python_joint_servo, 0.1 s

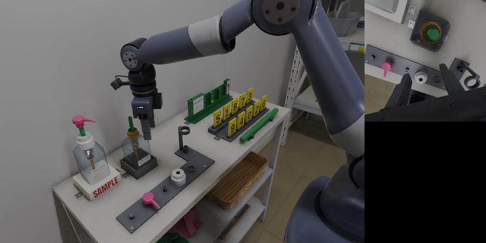R joints -14 44 62 0 74 -20, 590 132 995, 0 0 -100, 57 -82 1, 53. Torso joints 499. Base. Camera 127 532 1400, 54 -65 -54, -78 -62 -4
arm.servo_j([-0.246, 0.761, 1.085, -0.005, 1.292, -0.354])
arm.gripper.move(0.053)
torso.move(0.499)
base.move(0.000, 0.000, 0.000)

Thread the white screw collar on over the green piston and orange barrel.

arm.servo_j([-0.254, 0.714, 1.277, -0.007, 1.150, -0.729])
arm.gripper.move(0.064)
